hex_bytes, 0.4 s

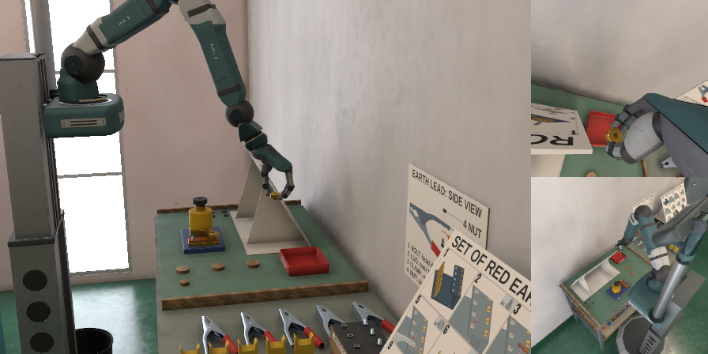R 20 475 1659, -10 99 14, 93 14 -34, 21, tips 15 29 124, 24 65 125, 6 65 125. Base. Camera 685, 0 25 97, 100 1 0

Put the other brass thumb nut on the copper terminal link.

6D03F897A7E3816833EEC814807801800800800800800800800800800
